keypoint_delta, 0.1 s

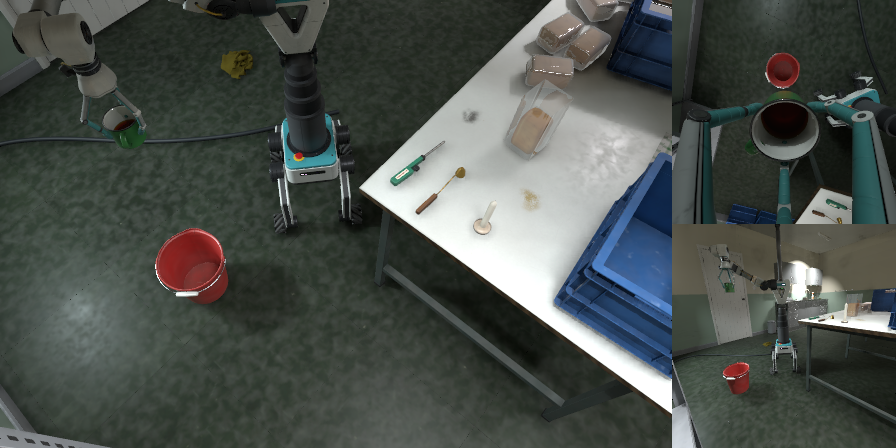R -571 967 831, -1 100 0, 76 0 65, 73, tips 0 -41 198, 38 23 199, -37 23 199. Base. Camera 2085, -2 87 48, 100 2 0

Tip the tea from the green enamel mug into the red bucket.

R499499500511501510489500491t500546486i445462474m555462474
